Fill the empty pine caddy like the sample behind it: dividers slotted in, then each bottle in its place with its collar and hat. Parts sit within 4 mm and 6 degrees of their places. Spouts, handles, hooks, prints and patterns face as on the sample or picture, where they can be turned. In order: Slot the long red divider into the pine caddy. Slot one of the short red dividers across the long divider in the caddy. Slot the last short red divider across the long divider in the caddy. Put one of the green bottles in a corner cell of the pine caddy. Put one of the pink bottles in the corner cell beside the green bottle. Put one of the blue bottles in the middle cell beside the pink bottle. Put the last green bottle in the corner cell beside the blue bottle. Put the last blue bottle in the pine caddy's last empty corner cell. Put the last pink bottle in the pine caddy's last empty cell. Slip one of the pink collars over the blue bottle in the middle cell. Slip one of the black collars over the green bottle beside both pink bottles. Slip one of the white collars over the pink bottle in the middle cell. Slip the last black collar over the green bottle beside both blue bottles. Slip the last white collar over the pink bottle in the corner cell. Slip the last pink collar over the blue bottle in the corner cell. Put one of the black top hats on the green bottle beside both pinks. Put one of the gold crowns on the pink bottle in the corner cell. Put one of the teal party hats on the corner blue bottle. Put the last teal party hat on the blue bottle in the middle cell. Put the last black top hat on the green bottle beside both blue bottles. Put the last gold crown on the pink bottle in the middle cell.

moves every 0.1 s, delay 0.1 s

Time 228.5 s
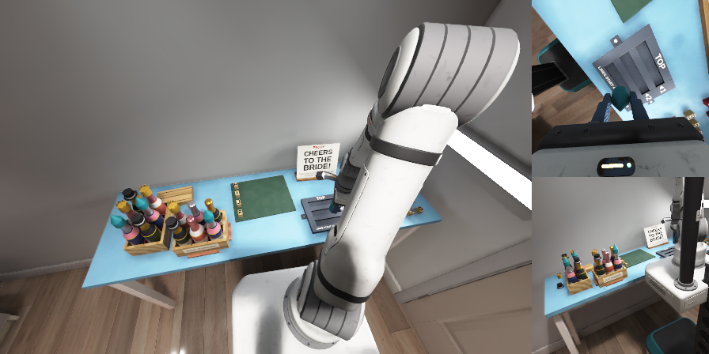C548 R562661346500600500529500596033e546523300 E492549

R434480496
R434480496
R434480496
R433481496
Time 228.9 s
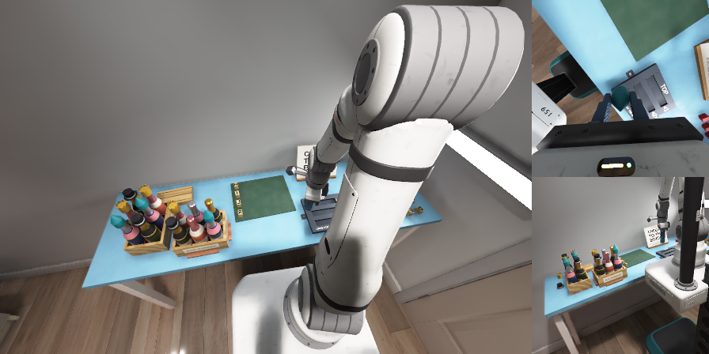C548 R536653345501600500529500596033e534519290 E492549

R433482496
R432482497
R432482497
R432483496
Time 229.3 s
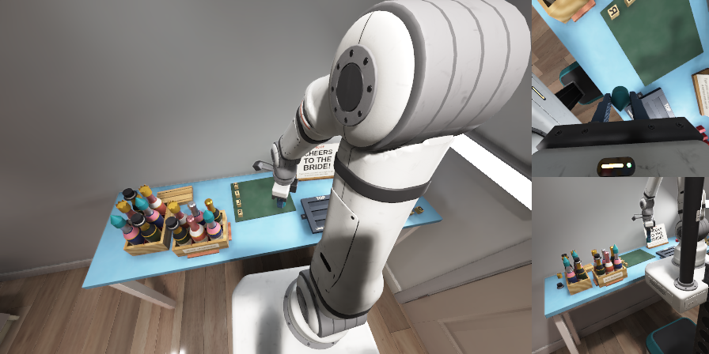C548 R509646343501600500529500596033e528518284 E492549

R433484496
R432484496
R432484497
R431484497
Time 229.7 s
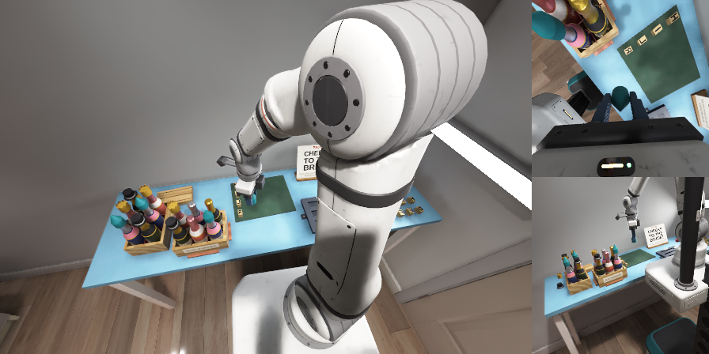C548 R483639341501600500529500596033e521518284 E492549

R431485497
R431488496
R432492496
R436496497
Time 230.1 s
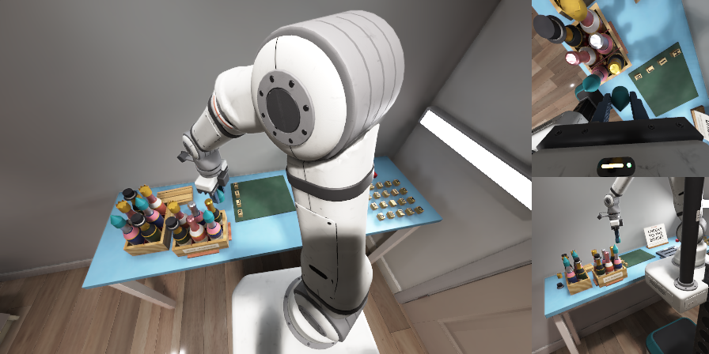C548 R456634340501600500529500596033e510521287 E492549

R442500497
R456504498
R471507499
R486507500
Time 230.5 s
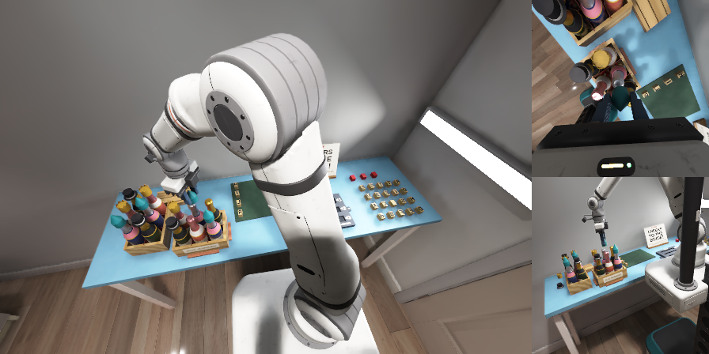C548 R438636339501600500529500596033e499526291 E492549

R495506500
R499505500
R500503500
hold
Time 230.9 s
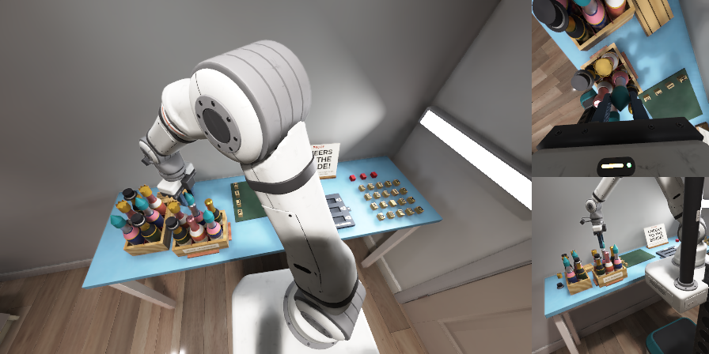C548 R437638339500600500529500596033e498526292 E492549

hold
hold
R501502500
R501504500
R501505500
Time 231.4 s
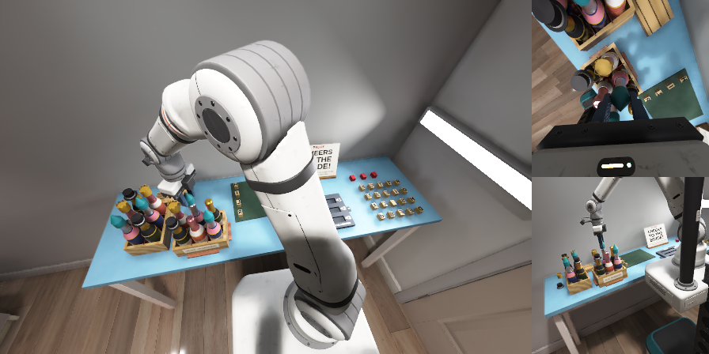C548 R437638339500600500529500596033e498527292 E492549

R500505500
R500506500
R500506500
R500506500
